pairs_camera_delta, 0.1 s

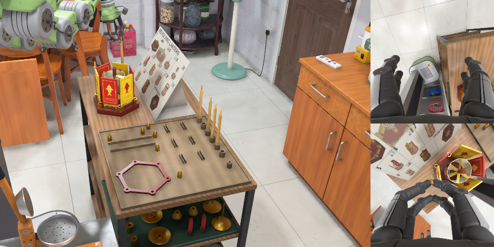R -307 -379 1889, 16 85 50, -36 53 -77, 1, tips 18 -9 147, 18 8 147, -18 6 145, -18 -5 145. L -606 -364 2043, -4 83 55, 99 -3 13, 126, tips 18 74 147, 18 -74 147, -18 -74 147, -18 74 147. Base. Camera 1028, 4 -83 -56

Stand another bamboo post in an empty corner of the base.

R: position x=-37 y=+24 z=+19 rotation rx=+0.5 ry=+2.0 rz=+1.5 grip=-1 thumb thumb_x=+0 thumb_y=+13 thumb_z=-6 index index_x=+0 index_y=-20 index_z=-10 middle middle_x=+0 middle_y=-15 middle_z=-8 ring ring_x=+0 ring_y=+15 ring_z=-8 | L: position x=+0 y=+0 z=+0 | base forward=+0 left=+0 turn_left=+0.0
